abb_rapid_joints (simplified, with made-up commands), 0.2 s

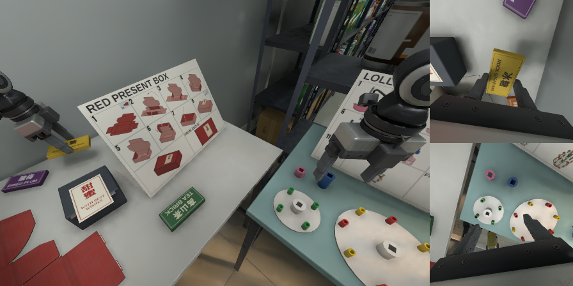R joints 86 68 -77 125 94 -98 58, 349 -261 172, 0 0 -100, 0 -100 0, 92. L joints 106 69 -120 69 114 -71 116, 480 482 108, 13 -21 -97, 85 53 0, 54. Torso joints 369. Base. Head 3 43. Camera 122 4 467, 73 4 -69, 5 -100 0
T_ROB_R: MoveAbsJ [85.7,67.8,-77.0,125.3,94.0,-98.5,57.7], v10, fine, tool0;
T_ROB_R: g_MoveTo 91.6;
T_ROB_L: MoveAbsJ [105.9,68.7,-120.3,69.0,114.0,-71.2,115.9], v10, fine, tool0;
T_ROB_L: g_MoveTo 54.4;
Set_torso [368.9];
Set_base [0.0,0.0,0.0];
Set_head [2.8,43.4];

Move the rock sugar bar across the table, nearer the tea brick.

T_ROB_R: MoveAbsJ [85.7,67.8,-77.0,125.4,94.0,-98.4,57.7], v10, fine, tool0;
T_ROB_L: MoveAbsJ [113.2,81.0,-118.3,82.4,106.9,-79.2,114.4], v400, fine, tool0;
T_ROB_L: g_MoveTo 40.5;
Set_base [0.1,0.0,0.0];
